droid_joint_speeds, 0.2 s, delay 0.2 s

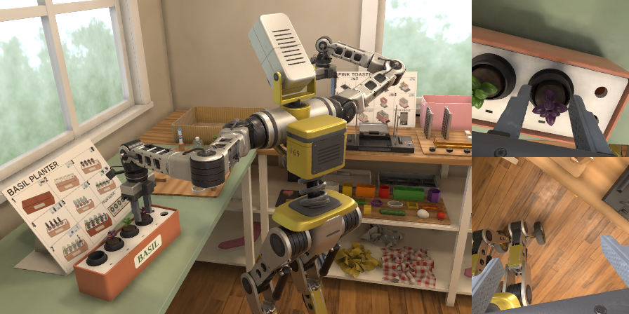R joints 3 105 31 120 -58 110 -141, 281 -350 1117, 0 0 -100, 0 -100 0, 110. L joints 84 137 -86 120 94 -88 16, 116 542 932, 0 0 -100, 55 -84 0, 44. Torso joints 374. Base. Camera -1014 868 1583, 79 -47 -39, -53 -85 -6

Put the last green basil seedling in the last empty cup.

[0.00, 0.00, 0.00, 0.00, 0.00, 0.00, 0.00, 0.00, -0.14, -0.05, 0.64, -0.04, 0.35, -0.42, 0.08, 0.60, 0.000, 0.000, 0.000, 0.00]
